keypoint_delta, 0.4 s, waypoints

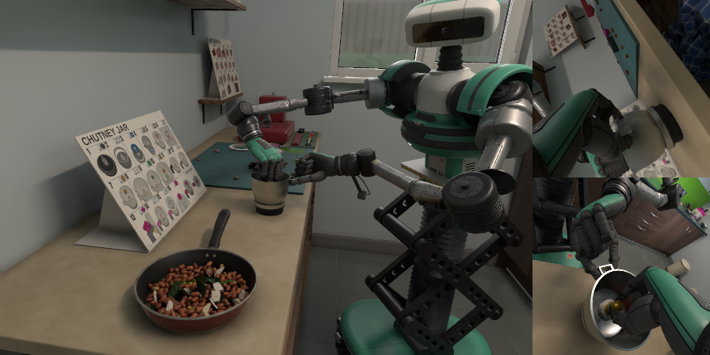R 21 358 1013, 0 100 0, 78 0 -63, 4, tips 15 33 124, 16 60 125, 6 44 68, -10 40 60, -21 40 54. L 87 350 1030, -92 31 -24, 25 -1 -97, 12, tips 15 -28 124, 15 -65 125, 6 -45 62, -10 -43 56, -22 -42 51. Base. Camera 1244, 1 32 95, 100 -3 0

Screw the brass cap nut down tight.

R501501500510499504487500498t502520492i504478490m500500497r500501497l500501498 L500500500497500512503500489t505465485i507535483m500500500r500501500l501501500 B500500500
